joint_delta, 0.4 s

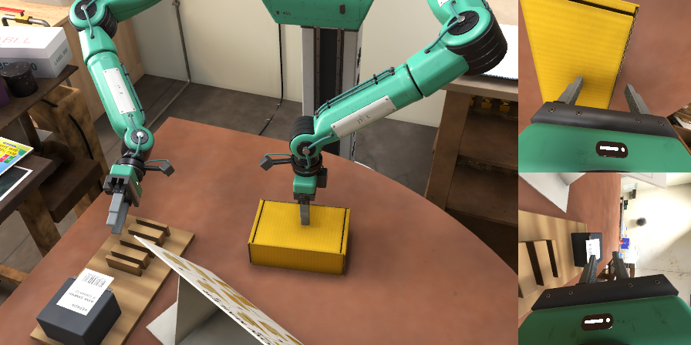R joints 66 48 -99 86 -27 -34 20, 778 -301 168, 95 14 -29, 27 13 95, 30. L joints 87 20 -122 93 84 -58 -8, 553 74 87, 1 1 -100, -100 -10 -1, 81. Torso joints 705. Base. Camera 1429 283 1011, -70 -26 -67, -29 96 -7

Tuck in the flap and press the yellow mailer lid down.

R529408467381729437459500 L538528516538531479544461 T501 B500500500
